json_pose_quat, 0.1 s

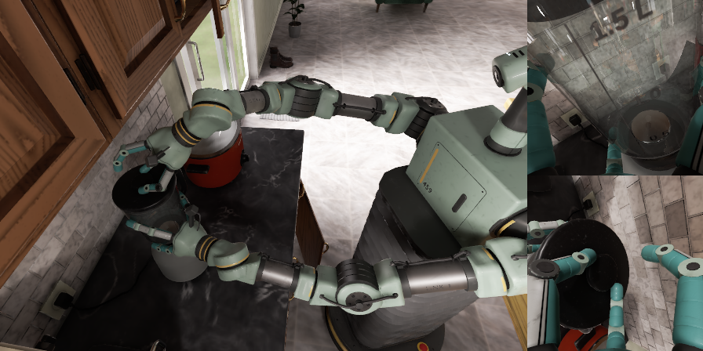R 813 -142 1316, 82 0 -58, 28 -87 41, 60, tips 0 -34 148, 38 21 146, -30 20 150. L 823 -116 1163, 77 -64 0, -64 -76 11, 142, tips 0 94 139, 70 -42 146, -66 -40 148. Camera 601 347 1781, -10 -66 -74, -98 21 -6
{"right": {"position": [0.813, -0.142, 1.316], "rotation": [0.120, 0.858, 0.228, 0.445], "gripper": 0.060, "thumb": [0.000, -0.034, 0.148], "index": [0.038, 0.021, 0.146], "middle": [-0.030, 0.020, 0.150]}, "left": {"position": [0.823, -0.116, 1.163], "rotation": [0.280, 0.676, -0.203, 0.651], "gripper": 0.142, "thumb": [0.000, 0.094, 0.139], "index": [0.070, -0.042, 0.146], "middle": [-0.066, -0.040, 0.148]}}

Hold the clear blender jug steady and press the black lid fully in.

{"right": {"position": [0.812, -0.141, 1.304], "rotation": [0.119, 0.858, 0.228, 0.445], "gripper": 0.045, "thumb": [0.000, -0.026, 0.146], "index": [0.038, 0.022, 0.146], "middle": [-0.021, 0.010, 0.147]}, "left": {"position": [0.823, -0.118, 1.162], "rotation": [0.278, 0.676, -0.206, 0.650], "gripper": 0.138, "thumb": [-0.003, 0.081, 0.145], "index": [0.065, -0.036, 0.149], "middle": [-0.055, -0.025, 0.152]}}
